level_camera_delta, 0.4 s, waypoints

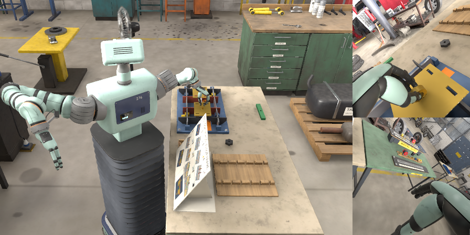R -452 795 878, 0 100 0, 58 0 -81, 81, tips 13 -10 103, 18 89 104, 3 90 105. L 168 1029 1644, -9 97 -21, -99 -6 13, 6, tips 14 -31 104, 19 -50 103, 3 -49 101. Base. Camera 1151, 0 57 82, 100 0 0

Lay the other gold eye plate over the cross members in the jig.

R500500500500500500500t500500500i500500500m500500500 L500500500500500500494t502475488i498513494m501510494 B500500500
